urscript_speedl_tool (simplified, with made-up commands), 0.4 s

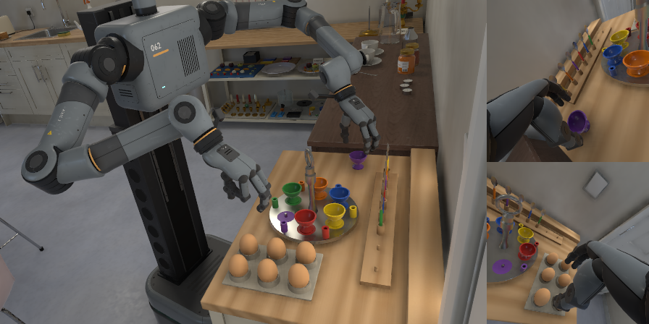R -64 488 689, 0 100 0, 82 0 -58, 67, tips 16 5 123, 27 88 125, 6 89 125, -13 40 66. L 255 573 1016, -1 100 -1, -57 0 82, 71, tips 16 -3 123, 28 -90 125, 6 -90 125, -13 -40 67. Base. Camera 655, -7 50 86, 99 14 0

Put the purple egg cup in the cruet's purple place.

right: speedl(in_tool([0.000, 0.000, 0.000, 0.00, 0.00, 0.00]), a=5)
right: rq_move(77)
right: set_thumb([0.000, 0.000, 0.000])
right: set_index([0.000, 0.000, 0.000])
right: set_middle([0.000, 0.000, 0.000])
right: set_ring([0.000, 0.000, 0.000])
left: speedl(in_tool([0.001, -0.002, 0.070, 0.01, -0.02, 0.00]), a=5)
left: rq_move(98)
left: set_thumb([0.000, -0.023, 0.000])
left: set_index([-0.002, 0.021, 0.000])
left: set_middle([0.000, 0.021, 0.000])
left: set_ring([0.000, 0.000, 0.000])
set_base([0.000, 0.000, 0.000])
